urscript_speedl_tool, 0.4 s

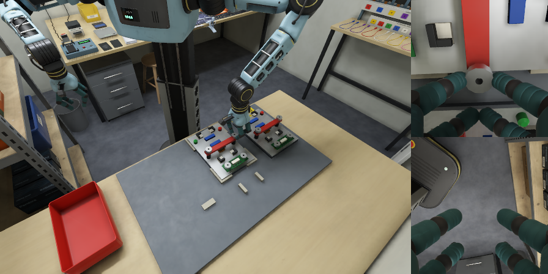R -524 524 656, -3 100 9, -93 0 -37, 31, tips 19 -23 131, 19 24 131, -19 24 131, -19 -23 131. L 132 629 586, 8 100 5, -53 0 85, 19, tips 19 18 130, 19 -18 131, -19 -8 127, -19 7 127. Base. Camera 716, -1 75 66, 100 1 0

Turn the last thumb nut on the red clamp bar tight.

speedl(in_tool([0.000, -0.001, 0.000, 0.00, 0.00, 0.00]), a=5) # right
rq_move(184) # right
set_thumb([0.000, 0.000, 0.000]) # right
set_index([0.000, 0.000, 0.000]) # right
set_middle([0.000, 0.000, 0.000]) # right
set_ring([0.000, 0.000, 0.000]) # right
speedl(in_tool([0.017, -0.035, -0.001, 0.19, 0.00, 2.16]), a=5) # left
rq_move(244) # left
set_thumb([0.000, 0.000, 0.000]) # left
set_index([0.000, 0.000, 0.000]) # left
set_middle([0.000, 0.000, 0.000]) # left
set_ring([0.000, 0.000, 0.000]) # left
set_base([0.000, 0.000, 0.000])
